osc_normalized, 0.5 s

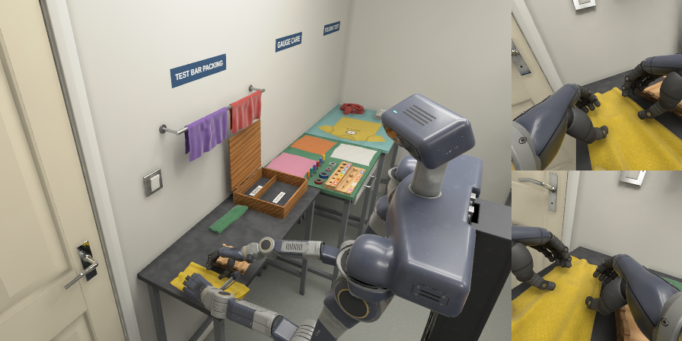R 663 -21 826, 35 46 -81, 91 2 41, 42, tips 15 19 125, 21 76 125, 4 76 125, -13 77 122, -27 79 109. L 661 67 826, 37 -45 -81, -91 -2 -41, 42, tips 16 -19 125, 21 -76 125, 4 -76 125, -13 -78 122, -27 -79 109. Base. Camera 6 772 1831, 45 -75 -48, -85 -52 1

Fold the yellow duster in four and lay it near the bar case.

[-0.107, 0.002, -0.003, 0.000, 0.000, 0.000, 0.04, -0.001, -0.007, -0.002, 0.000, 0.000, 0.000, 0.000, 0.000, 0.000, 0.000, 0.000, 0.000, 0.000, 0.000, 0.000, -0.100, -0.006, -0.002, 0.000, 0.000, 0.000, 0.04, -0.006, 0.007, -0.002, 0.000, 0.000, 0.000, 0.000, 0.000, 0.000, 0.000, 0.000, 0.000, 0.000, 0.000, 0.000, 0.000, 0.000, 0.000]
